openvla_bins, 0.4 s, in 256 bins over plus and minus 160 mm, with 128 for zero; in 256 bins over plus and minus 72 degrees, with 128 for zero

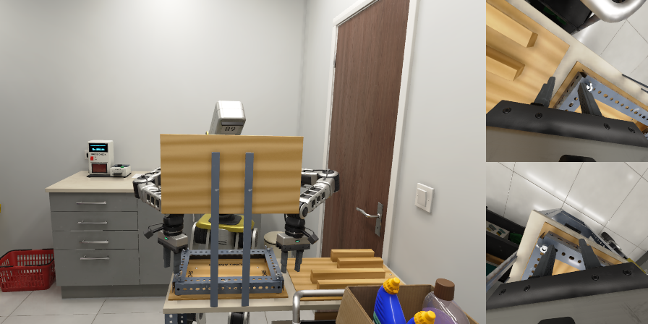R -245 359 1103, -6 99 14, -72 -14 68, 45. L 165 368 1114, -9 99 10, -91 -4 -41, 45. Base. Camera 631, 3 -98 -17

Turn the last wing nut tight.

151 131 119 128 128 128 105 111 132 110 128 128 128 104 128 128 128
